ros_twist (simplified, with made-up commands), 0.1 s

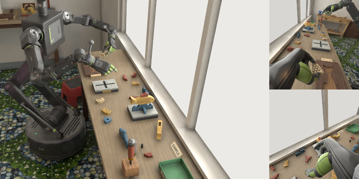R 599 -249 279, 18 70 -69, 97 -25 0, 49, tips 15 3 124, 15 90 125, 6 44 74, -10 40 66, -21 39 60. L 384 239 138, -42 -56 -72, -79 61 -2, 19, tips 15 -23 124, 15 -69 125, 7 -45 63, -10 -43 56, -22 -42 51. Base. Camera 1111 -1694 1105, -20 82 -54, 96 26 4

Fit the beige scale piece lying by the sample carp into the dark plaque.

right_twist: {linear: {x: 0.000, y: 0.000, z: 0.000}, angular: {x: 0.00, y: 0.00, z: 0.00}}
right_gripper: {position: 0.048}
right_thumb: {thumb_x: 0.000, thumb_y: 0.000, thumb_z: 0.000}
right_index: {index_x: 0.000, index_y: 0.000, index_z: 0.000}
right_middle: {middle_x: 0.000, middle_y: 0.000, middle_z: 0.000}
right_ring: {ring_x: 0.000, ring_y: 0.000, ring_z: 0.000}
right_little: {little_x: 0.000, little_y: 0.000, little_z: 0.000}
left_twist: {linear: {x: -0.052, y: -0.038, z: -0.041}, angular: {x: 0.00, y: 0.01, z: -0.26}}
left_gripper: {position: 0.004}
left_thumb: {thumb_x: 0.000, thumb_y: 0.000, thumb_z: 0.000}
left_index: {index_x: 0.000, index_y: 0.000, index_z: 0.000}
left_middle: {middle_x: 0.000, middle_y: 0.000, middle_z: 0.000}
left_ring: {ring_x: 0.000, ring_y: 0.000, ring_z: 0.000}
left_little: {little_x: 0.000, little_y: 0.000, little_z: 0.000}
cmd_vel: {linear: {x: 0.000, y: 0.000}, angular: {z: 0.00}}
